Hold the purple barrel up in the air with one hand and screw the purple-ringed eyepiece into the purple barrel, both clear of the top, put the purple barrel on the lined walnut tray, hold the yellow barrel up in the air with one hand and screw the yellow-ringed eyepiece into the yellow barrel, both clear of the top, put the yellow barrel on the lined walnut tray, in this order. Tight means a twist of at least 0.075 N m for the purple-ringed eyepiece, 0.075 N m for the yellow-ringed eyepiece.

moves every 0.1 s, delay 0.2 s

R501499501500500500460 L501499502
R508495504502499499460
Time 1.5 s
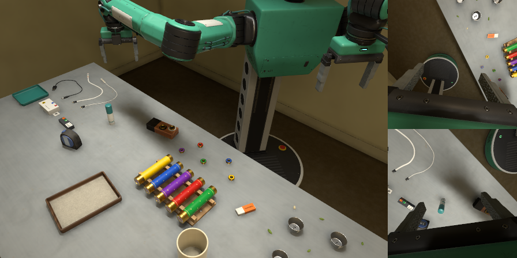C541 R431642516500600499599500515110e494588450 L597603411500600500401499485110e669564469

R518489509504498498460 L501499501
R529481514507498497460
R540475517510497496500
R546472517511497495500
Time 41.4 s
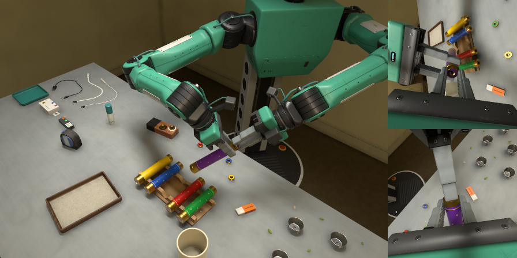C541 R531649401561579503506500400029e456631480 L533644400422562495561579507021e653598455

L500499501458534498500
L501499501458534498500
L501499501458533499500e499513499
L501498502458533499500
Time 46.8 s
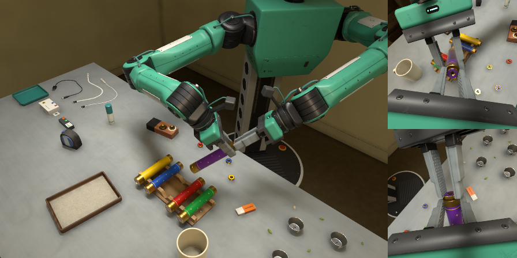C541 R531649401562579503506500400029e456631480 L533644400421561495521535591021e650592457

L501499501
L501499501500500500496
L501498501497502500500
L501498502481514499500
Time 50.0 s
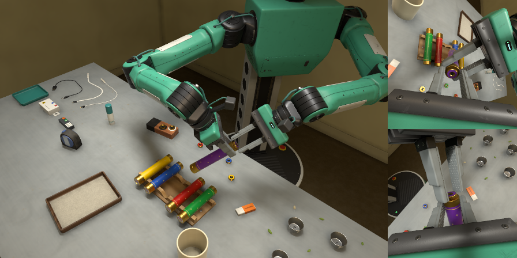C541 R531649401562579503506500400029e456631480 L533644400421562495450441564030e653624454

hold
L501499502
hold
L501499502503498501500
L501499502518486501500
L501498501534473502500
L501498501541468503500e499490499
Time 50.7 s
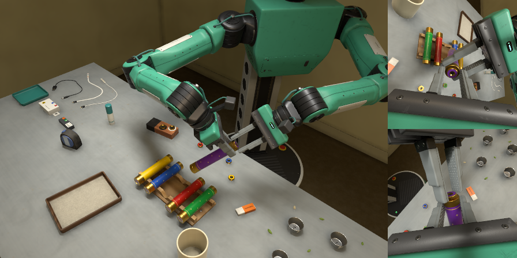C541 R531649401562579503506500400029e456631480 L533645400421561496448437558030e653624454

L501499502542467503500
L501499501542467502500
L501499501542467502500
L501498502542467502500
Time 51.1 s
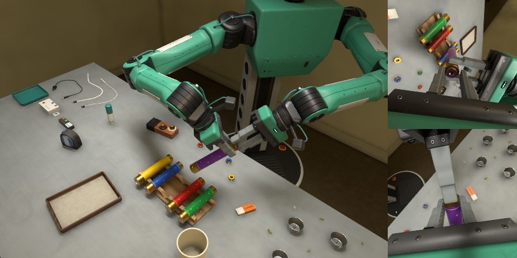C541 R531649401562579503506500400029e456631480 L532644400421561495440422483030e654620454

L502498502542467503500
L502499501542467503500
L501499501542467502500
L500499502542466502500
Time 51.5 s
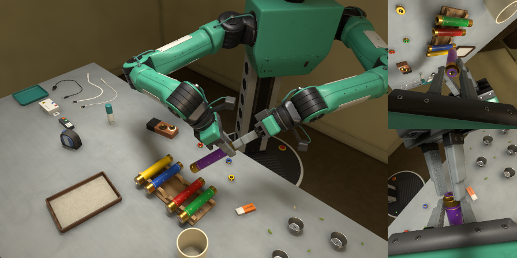C541 R531649401562579503506500400029e456631480 L533644400421561496470455416030e654616454

L501499502542466502500
L502498502542467503500
L501498501542467503500
L501499501542467502500
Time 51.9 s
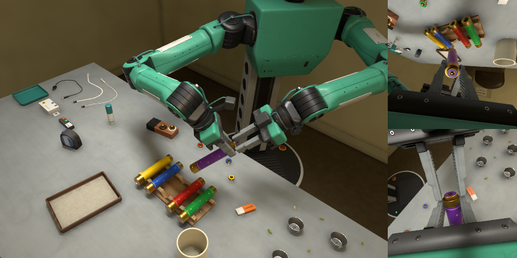C541 R531649401562579503506500400029e456631480 L532644400421562495519517403030e654611454

L501499502543467502500
L501499502542466503500e495486501
L501499502542466502500
L501498502542467502500
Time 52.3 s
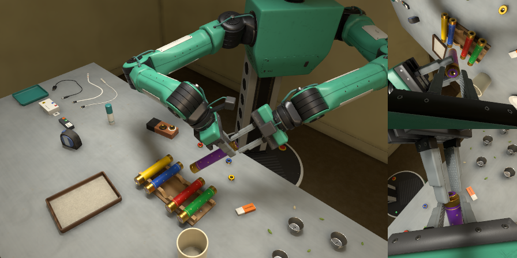C541 R531649401562579503506500400029e456631480 L532644400421561496556569454030e654606454

L501498501542467502500
L501499501542467502500
L501499502539469502496
L501499502524481502500
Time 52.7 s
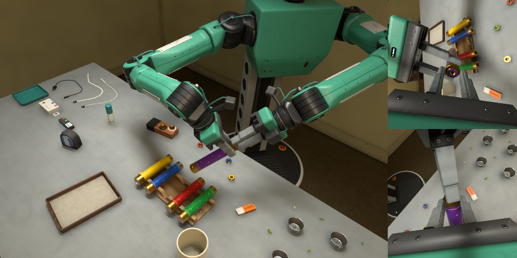C541 R531649401562579503506500400029e456632480 L533644400421562495557575535030e652599455

L501498502508494501496
L501499501502499500500
L501499501500500500496
hold
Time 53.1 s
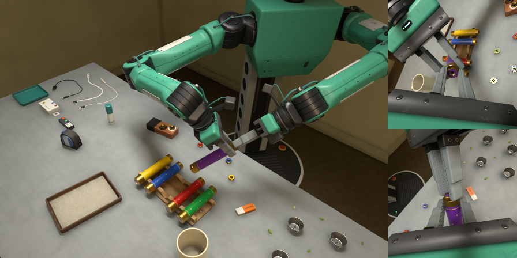C541 R531649401562579503506500400029e456632480 L533644400421561496543560567022e652595456

hold
hold
L501499501500500500496
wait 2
L501498502483513499500
L501498502466526498500
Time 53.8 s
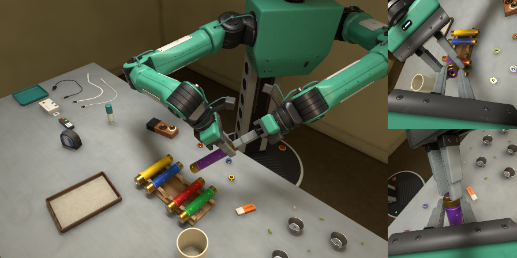C541 R531649401562579503505500400029e456632480 L533644400421561496543560567021e651596456

L501499501461530498500
L501499501461530499500
L501499501461531499500
L501498501461531498500
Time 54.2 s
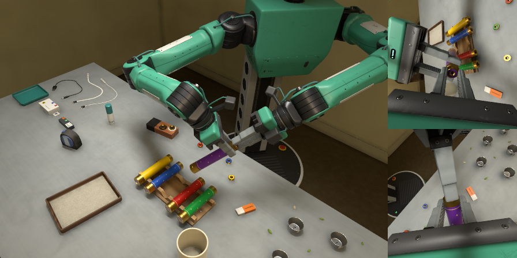C541 R531649401562579503506500400029e456632480 L533644400422562495561578513021e652599455

L501498501461530498500
L501499501461530499500
L501499501461530498500
L501499501462530498500e496512499
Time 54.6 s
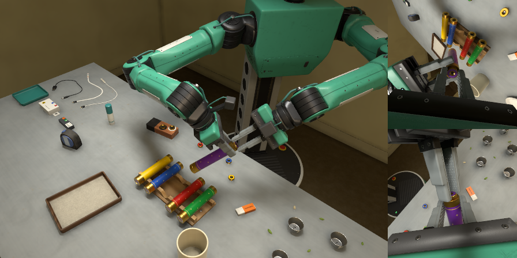C541 R531649401562579503505500400029e456632480 L532644400421562495552562441021e654606454

L501498501461531498500
L501499502461531498500
L501499501461530498500
L501498501461531499500
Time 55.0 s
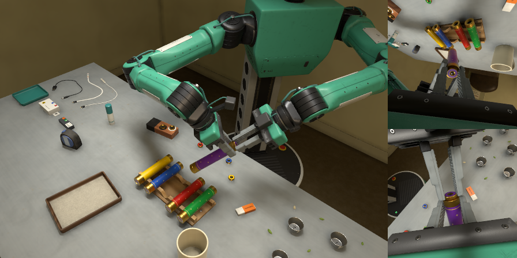C541 R531649401562579503505500400029e456631480 L533644400422562495514511402021e654611454

L501498501462531498500
L501498501462530498500
L501499502461530498500
L501499502461531498500
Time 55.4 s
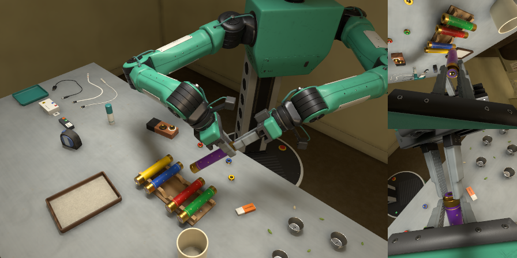C541 R531649401562579503505500400029e456631480 L533644400421562496469455417021e654616454

L501498501461531498500
L500498501461531498500
L500498502460531498500
L501499502460531498500
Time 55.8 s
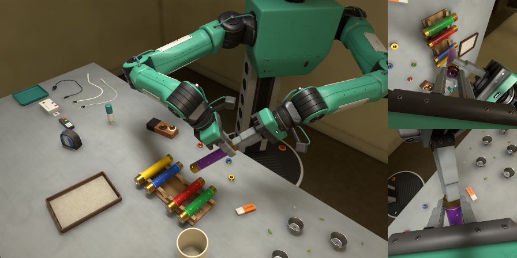C541 R531649401562579503505499400029e456631480 L533644400421562496441423477021e653620454

L501499502461531498500
L501499502464528498500
L500499502477517499500
L501499501492506500500
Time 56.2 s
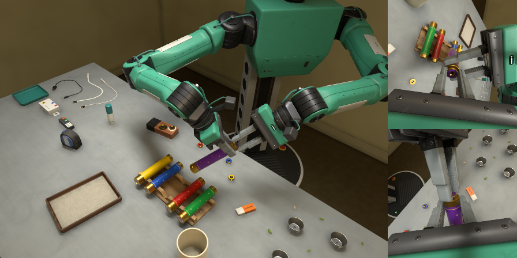C541 R531649401561579503505500400029e456631480 L533644400421562496445433550021e653623454

hold
hold
L501498502500500500515
hold
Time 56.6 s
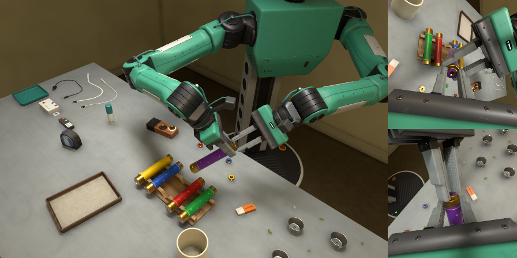C541 R531649401561579503505500400029e456631480 L533644400421561495451441564021e653624454

hold
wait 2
L503497502
R500499502 L507494502
R495499501 L513490502
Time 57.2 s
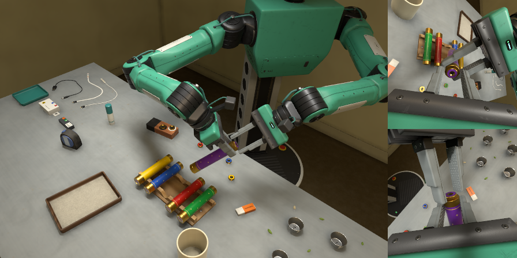C541 R531649401562579503506500400029e456631480 L533644400421561496451441564036e653624454

R488500500500499501500 L517487502e514492499
R476503500499498503500 L518486502
R465505499497497505500e493493509 L516487502
R455506498495495508500 L511490503
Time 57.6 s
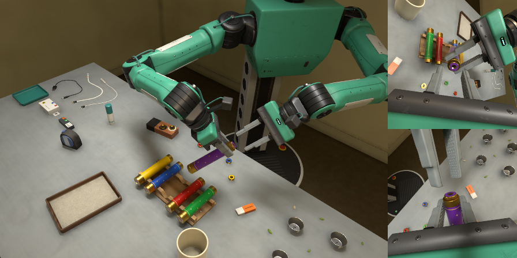C541 R528649401561579504506500400029e456631480 L537641401421561495451441564036e658622454

R448507498494492510500 L507494502503498500500
R446509498495491511500 L503497501518486501500
R446510497495491511500 L501498501534473502500
R447510497495491512500 L501499501541468502500
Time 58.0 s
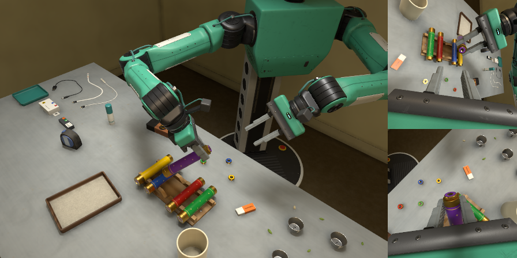C541 R509652400552585503515494401029e452628485 L542637401421561495450440562036e662620454

R447510498495491512500 L502499502542467502500
R447510498496491512500 L502498502542467503500
R446511497496491512500 L501499501542467503500
R447512497496490512500 L501499501542467503500
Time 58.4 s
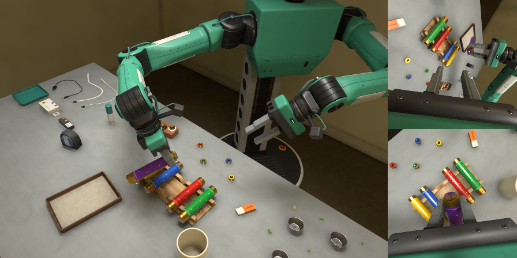C541 R485658398537593502529490405029e450627488 L542637401422562496438421493036e663617454

R447514498497490512500 L501499502542467502500
R448516498498490512500 L501498502542467502500
R449518497498490512500 L501498501542466502500e498486501
R453522497498490512500 L501499501542466503500
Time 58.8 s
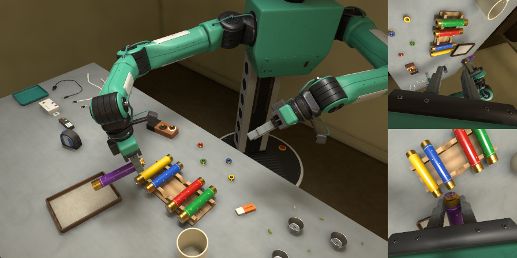C541 R461664397521598501545492411029e450626489 L542637401421562496464449422036e664613454

R458524498498491511500 L501499502539469503500
R468524499499493508500 L501499502524481502500
R479523499499496505500 L501498501508494500500
R490517499499498503500
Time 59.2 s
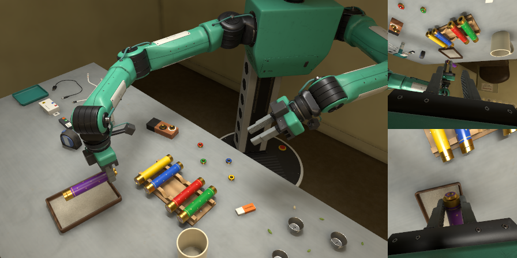C541 R439674395505600501558498419029e450627488 L542637401421561495512508401036e664607454

R497511501 L501499502
R501505501
hold
hold
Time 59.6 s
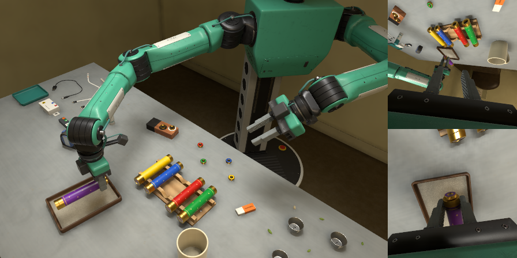C541 R433682395500600500561500421029e451629487 L542637401421562496517515403036e664606454

hold
R501501501
R502505500
R503511499
R502516499
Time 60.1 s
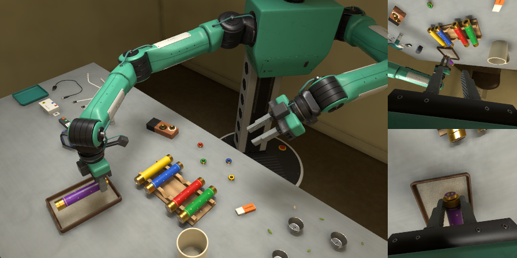C541 R433684395500600500561500421029e451629487 L542637401421562496517515403036e664606454

R501516501
R501513502
R501510501
R501508501
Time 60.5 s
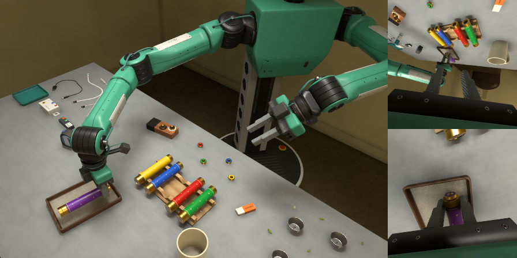C541 R434691394500600500561500421029e452631486 L542637401421562496517515403036e664606454

R501505501
R501502501
hold
R501499501500501500510
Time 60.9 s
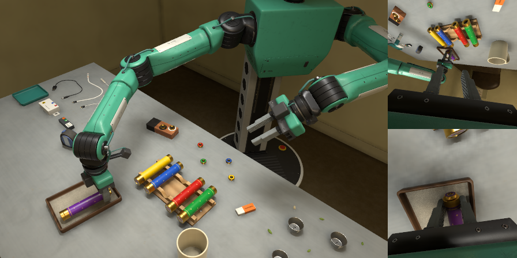C541 R434695394500600500561500421029e452633486 L542637401421562496517515403036e664606454

R501499501500501500509
hold
hold
R501498502
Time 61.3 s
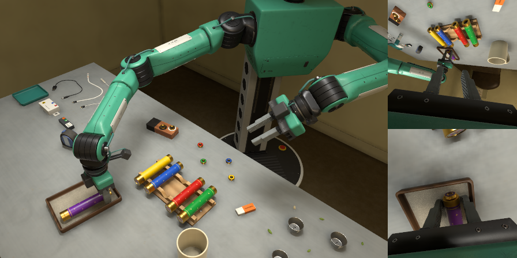C541 R434696394500600500561500420038e453633486 L542637401421562496517515403036e664606454

hold
hold
hold
R501494501 L500503503
R501487501 L499509505500499499500
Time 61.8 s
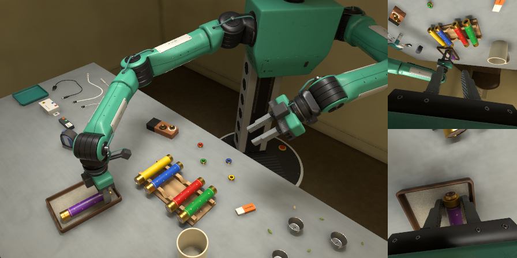C541 R434696394500600500561500420038e453633486 L542637401421562496517515403036e664606454

R501476501 L497519509500498495500
R502467502 L495527512500497491500
R507460507500499500500 L493536514500496488500
R515457513500498500500 L492542516500495485500e475486503
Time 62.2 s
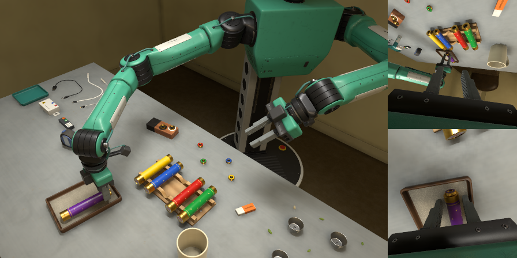C541 R434690394500600500561500420038e452631486 L541642403424564495519514403036e663606454

R525462519500497500500 L493544516500494484500
R531470524500496500500 L494545516499493484500
R536479528500496500500 L495544514499494484500
R539485530500497499500 L496540512500494485500
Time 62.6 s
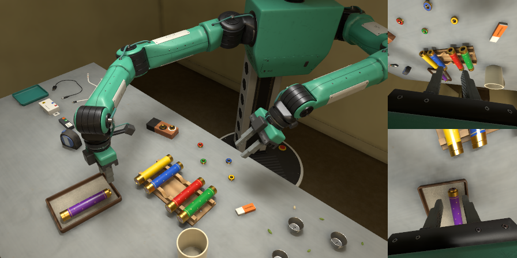C541 R440673399500600500563500422038e448626492 L537660409439579490528510405036e654600455

R541491531500497499500 L497534510500495489500
R542497531501497499500 L499526507499497492500
R542503531501496499500 L501517504
R541508530500496499500 L501510502
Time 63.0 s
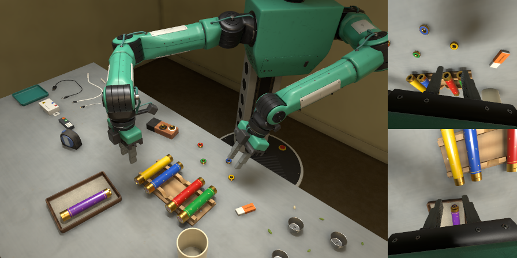C541 R456666411499600499567500426038e443621504 L535678414458590485538502407036e640599457

R538514529500497499500 L500504502500500499500e497509500
R533519526501497499500 L500500501
R524521519
R516521512500499499500
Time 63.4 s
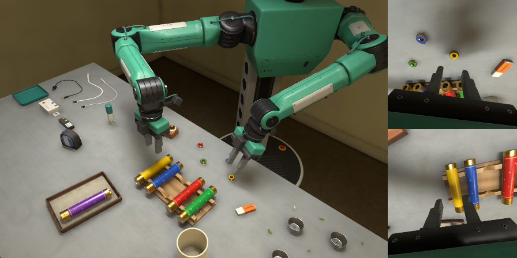C541 R473670424499600499571500429038e440618512 L535684415462591484539500408036e636602458

R509517507500499500500
R503511504
hold
R501500501
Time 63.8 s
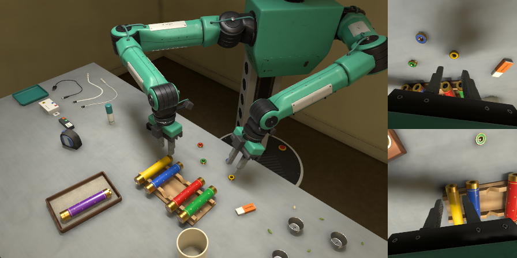C541 R481679430499600500572500431038e440618514 L535684415463591484539500408036e636602458

hold
hold
R501502501 L501502502
R501506501 L501506502
R501512502 L501512502
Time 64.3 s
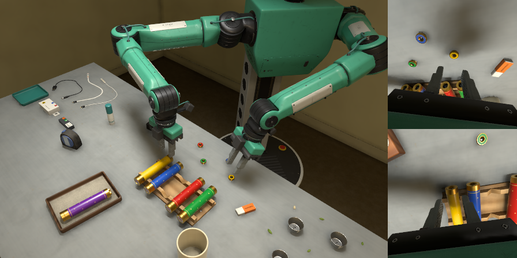C541 R481680430500600500573500431038e440618513 L535684415463591484539500408036e636602458

R501516501 L501517501e499518499
R500516501 L501517501e501524498
R500514501 L502515501
R501511501 L501511501
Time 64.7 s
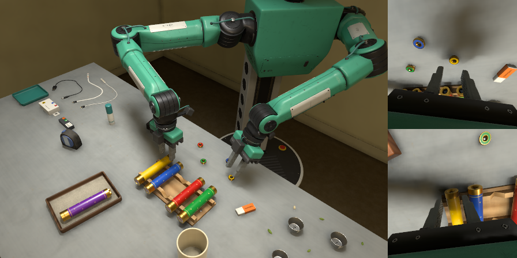C541 R481686430500600500573500431038e440619513 L535690415463591484539500408036e636606457

R501508501 L500508501
R500505502 L501506501
R500503501 L501503501
R501500501
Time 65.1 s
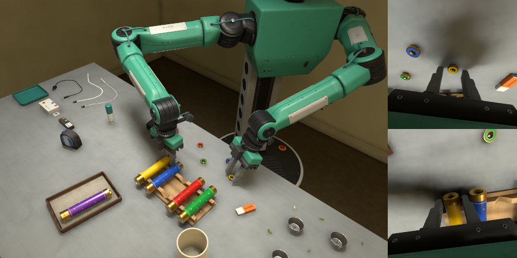C541 R481692430500600500572500431038e440620512 L535695415463591484539500408036e636612457

hold
R501498501500500500462 L501499501500500500464
R501499501
hold
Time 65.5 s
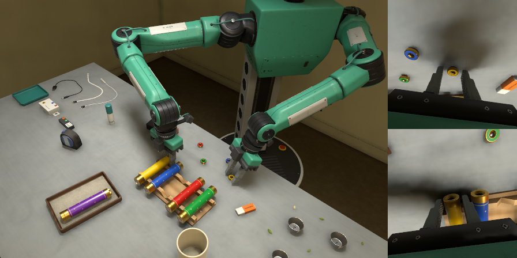C541 R481693430500600500572500431038e440620512 L535697415463591484539500408036e636612457

hold
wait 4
R501496501 L501496501
R501492501 L501491501
R500484501 L501484502
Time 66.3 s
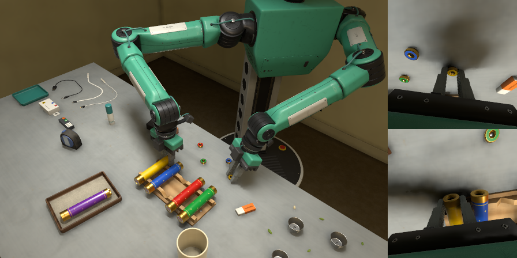C541 R481693430500600500572501431029e440620512 L535697415463592485539500408020e636612457

R501477501 L501477502499500501500
R505469500499502498500 L502470501499500505500
R509464498499505496500 L504467500500500509500
R518463494500509494500 L507467498500501514500
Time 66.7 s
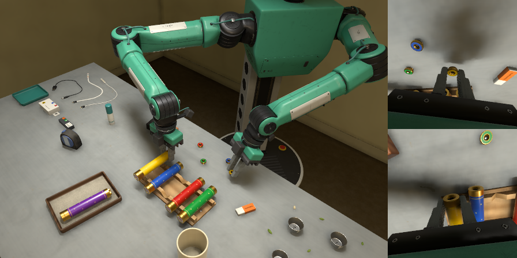C541 R481685430500600500572500431029e440619513 L535689415461591484539500408020e637608457

R528466490501513491500 L509468497499501517500
R534470488502514489500e504506481 L512469496500501519500
R537474487502514489500 L514469496500502519500
R539477486502515490500 L516470496499502519500
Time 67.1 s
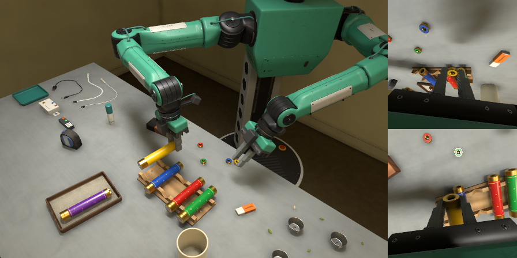C541 R491670426512599500560493420029e441619510 L538674413443580483537508408020e651604455

R541481486502515489500 L516471496500502519500
R542482486503514489500 L517472496500502519500
R542484485504514489500 L518472495500502519500
R542485485504514489500 L519472495500502519500
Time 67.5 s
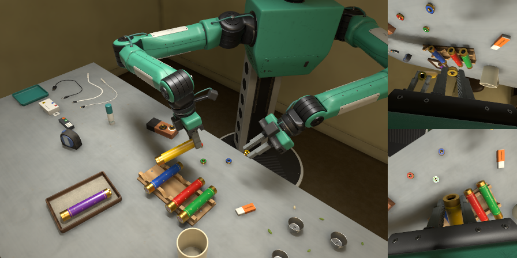C541 R508661420528596500539488409029e444623500 L545662411422561485531517407020e671612454

R542486485504514489500 L519473494500502519500
R543486485505514489500e515506474 L518476495500502517500
R542487486506513489500 L516479495500502514500
R537488487505511490500 L514481494500501512500
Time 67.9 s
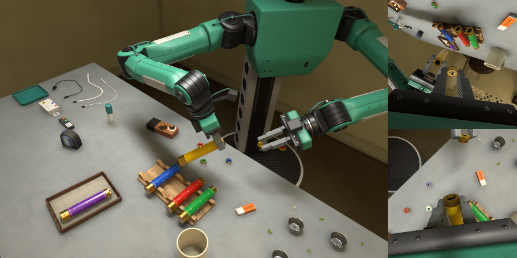C541 R526655413543590499516491402029e450627489 L553650408408537487523525406020e685628457

R533490488504509492500 L511484494500501509500
R528491490503507494500 L503489496499501505500
R523493493502504496500 L497494498
R515495496501502498500 L496498501500500501500
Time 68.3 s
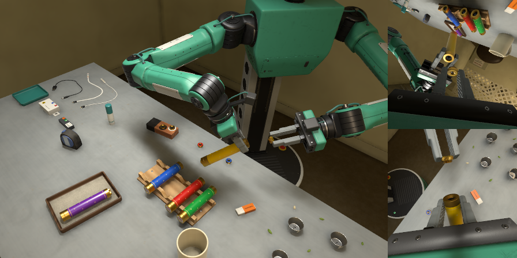C541 R541650407554584499501498400029e456629479 L558643405403523489517528406020e689641461

R509497498
R505498500 L501499501
L502498501
hold
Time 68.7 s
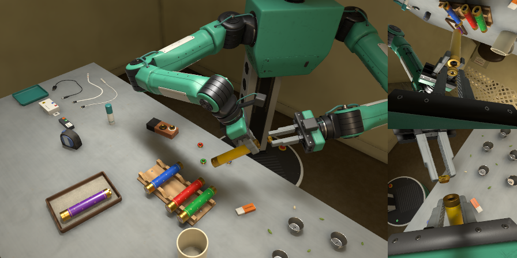C541 R548649404557582498497500400029e460630475 L557642404403521489516528405020e688643461

hold
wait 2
L499498500500500500505
L497498499
L493498499
